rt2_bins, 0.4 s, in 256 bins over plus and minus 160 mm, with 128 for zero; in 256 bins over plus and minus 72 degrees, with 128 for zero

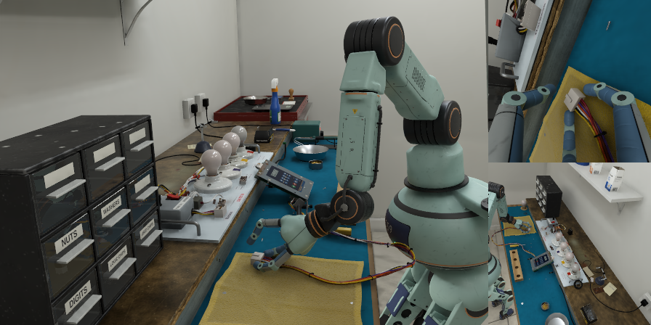R 481 179 891, 72 -42 -55, -47 29 -84, 50, tips 0 -32 147, 29 16 147, -29 16 147. Base. Camera 624 1166 1385, -11 -96 -27, -99 13 -4

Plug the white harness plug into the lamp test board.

0 128 129 129 121 116 130 166 128 128 128 128 128 128 128 128 128 128 128 128
